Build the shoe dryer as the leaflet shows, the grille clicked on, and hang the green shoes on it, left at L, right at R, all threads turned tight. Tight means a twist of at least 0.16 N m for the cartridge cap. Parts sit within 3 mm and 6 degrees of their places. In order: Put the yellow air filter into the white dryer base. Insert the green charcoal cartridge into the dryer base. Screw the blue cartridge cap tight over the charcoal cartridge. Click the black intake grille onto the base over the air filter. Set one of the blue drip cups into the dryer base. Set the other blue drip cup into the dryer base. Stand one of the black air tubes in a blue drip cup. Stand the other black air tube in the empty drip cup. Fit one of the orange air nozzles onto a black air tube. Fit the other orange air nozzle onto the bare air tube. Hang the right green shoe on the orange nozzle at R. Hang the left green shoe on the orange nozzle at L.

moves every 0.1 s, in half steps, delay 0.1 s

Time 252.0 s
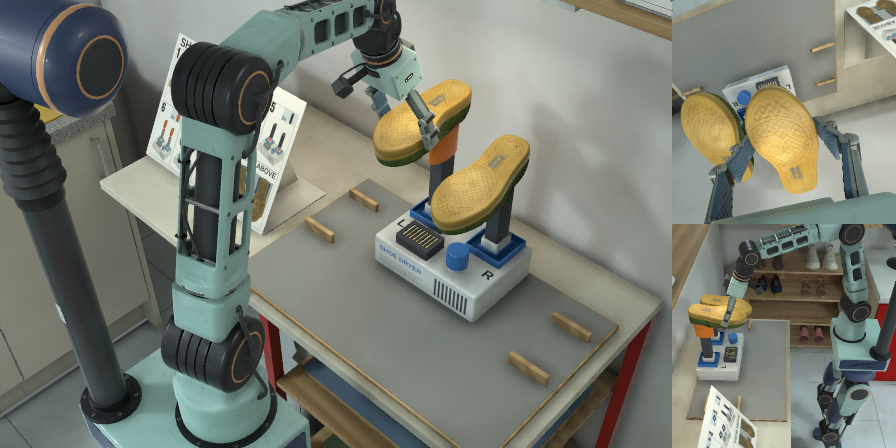C543 R526710537525594523432500573095e465629446

R500510500
R500510500
R500510500
R500510500
R499510498
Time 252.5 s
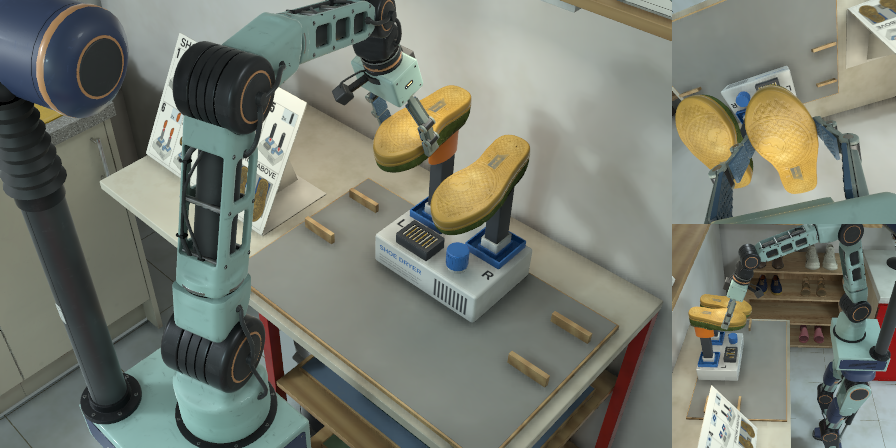C543 R526713537525594523432500573095e465630446

R499510498
R500508500
R500510500
R500510500
R500510500
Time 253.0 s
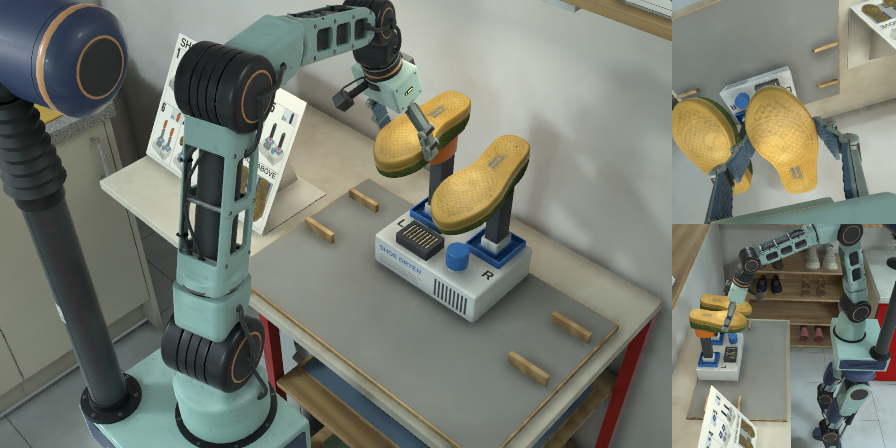C543 R526716537525594523432500573095e466630447

R500510500
R500510500
R500510500
R500510500
R502510499
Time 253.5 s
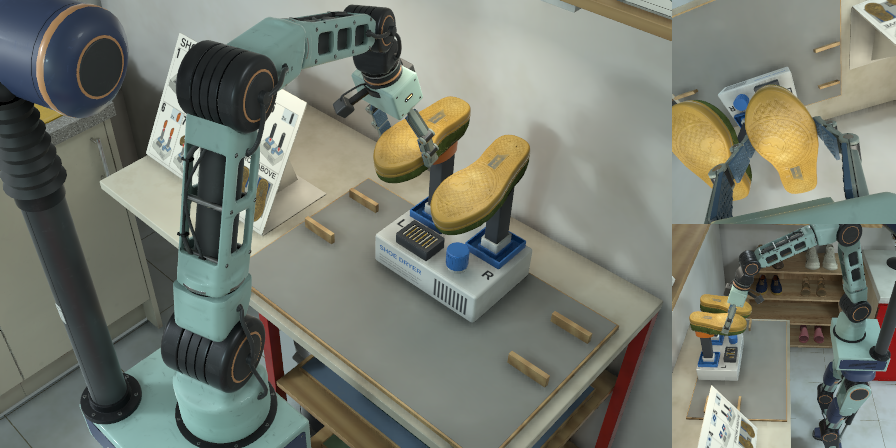C543 R526719537525594523432500573095e466630448

R502510499
R502510499
R500510500
R500508500
hold
